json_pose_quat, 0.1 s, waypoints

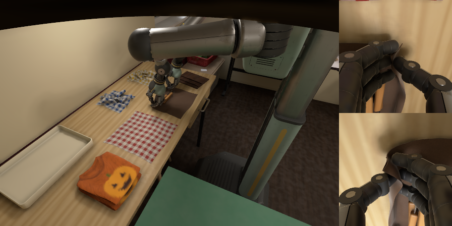R 524 -97 816, 27 -1 -96, -96 3 -27, 0, tips 0 -6 143, 23 5 145, 0 11 147, -23 5 145. L 531 106 816, 27 -1 -96, 96 -4 27, 0, tips 0 6 142, 23 -5 145, 0 -11 147, -23 -6 145. Base. Camera 92 842 1446, 32 -70 -64, -91 -42 1
{"right": {"position": [0.524, -0.097, 0.816], "rotation": [0.094, -0.689, 0.712, -0.097], "gripper": 0.000, "thumb": [0.000, -0.006, 0.143], "index": [0.023, 0.005, 0.145], "middle": [0.000, 0.011, 0.147], "ring": [-0.023, 0.005, 0.145]}, "left": {"position": [0.531, 0.106, 0.816], "rotation": [0.099, 0.714, 0.687, 0.095], "gripper": 0.000, "thumb": [0.000, 0.006, 0.142], "index": [0.023, -0.005, 0.145], "middle": [0.000, -0.011, 0.147], "ring": [-0.023, -0.006, 0.145]}, "base": [0.000, 0.000, 0.000]}

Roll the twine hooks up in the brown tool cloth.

{"right": {"position": [0.522, -0.098, 0.816], "rotation": [0.101, -0.688, 0.711, -0.105], "thumb": [0.000, 0.000, 0.141], "index": [0.023, 0.004, 0.145], "middle": [0.000, 0.005, 0.144]}, "left": {"position": [0.530, 0.106, 0.817], "rotation": [0.104, 0.713, 0.686, 0.105], "thumb": [0.000, 0.001, 0.140], "middle": [0.000, -0.004, 0.144]}, "base": [-0.001, 0.000, 0.000]}
